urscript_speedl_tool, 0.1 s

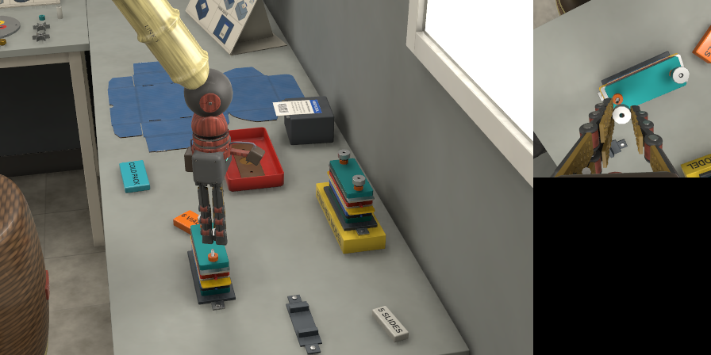R -103 914 1355, 1 100 1, 17 -1 99, 24. Base. Camera 1059, -1 51 86, 100 1 0

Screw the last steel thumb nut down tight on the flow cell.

speedl(in_tool([0.007, -0.010, 0.033, 0.06, 0.00, -0.14]), a=5)
rq_move(218)
set_base([0.000, 0.000, 0.00])
